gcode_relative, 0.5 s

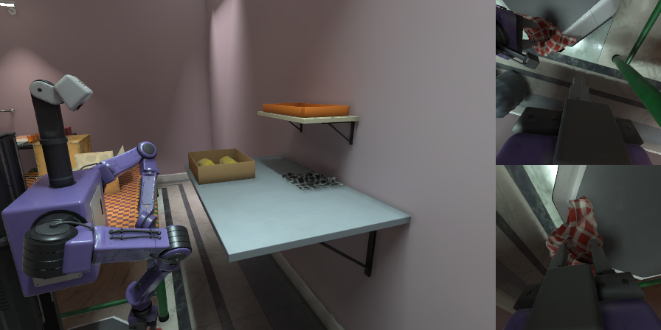R 220 -9 295, 0 0 -100, -98 20 0, 46. L 263 181 461, 0 -14 -99, -1 99 -14, 0. Base. Camera 289 -902 1191, 35 90 -26, 93 -37 -1

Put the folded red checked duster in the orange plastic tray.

T1 G91 G1 X1.4 Y-0.2 Z-21.0 A0.0 B0.0 C0.0 S36.0
T2 G91 G1 X0.0 Y0.0 Z0.0 A0.0 B0.0 C0.0 S1.2
